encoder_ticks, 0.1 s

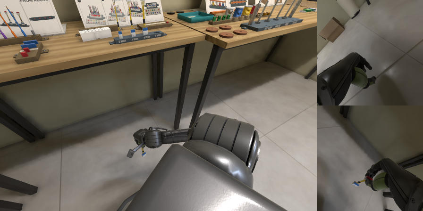R joints -13 48 -25 126 2 -70 63, 336 -279 336, -1 -1 -100, 97 -26 0, 3, tips 15 36 125, 23 54 125, 7 54 125, -10 43 56, -22 42 51. L joints 12 42 -81 67 -11 -54 142, 262 387 77, 1 -1 -100, -59 -81 0, 14, tips 15 -27 124, 15 -67 125, 6 -44 74, -10 -40 66, -21 -39 60. Torso joints 15. Base. Head -54 46. Camera 65 -65 986, 41 -57 -72, -81 -58 0
1896,2597,1767,3483,2066,1254,2762,3,15,36,125,23,54,125,7,54,125,-10,43,56,-22,42,51,2181,2525,1125,2812,1925,1438,3661,14,15,-27,124,15,-67,125,6,-44,74,-10,-40,66,-21,-39,60,15,0,0,2048,1429,2569

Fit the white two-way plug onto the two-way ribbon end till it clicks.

1896,2597,1767,3483,2066,1254,2762,0,15,49,121,22,49,123,6,46,121,-10,43,56,-22,42,51,2181,2525,1125,2812,1925,1438,3660,14,15,-27,124,15,-66,125,6,-44,75,-10,-40,66,-21,-40,59,15,11,-2,1987,1428,2569
